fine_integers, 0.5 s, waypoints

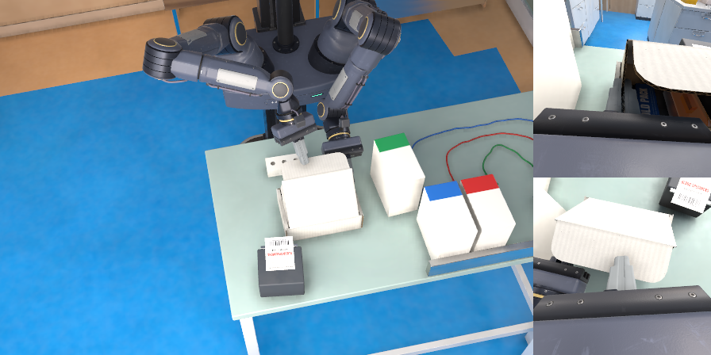R 500 -48 178, 51 16 -85, 31 -95 0, 0. L 542 75 96, 96 1 -29, 2 -100 1, 2. Base. Camera 1555 -245 1659, -57 5 -82, 17 98 -6
49952,-4769,17753,-29013,-4678,-8387,0,54178,7450,9626,-25241,-371,-18684,211,0,0,0

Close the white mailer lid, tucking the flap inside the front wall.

51129,-4742,14297,-29037,-4671,-8301,0,54203,7430,9636,-25378,-404,-18499,0,-2,0,-4
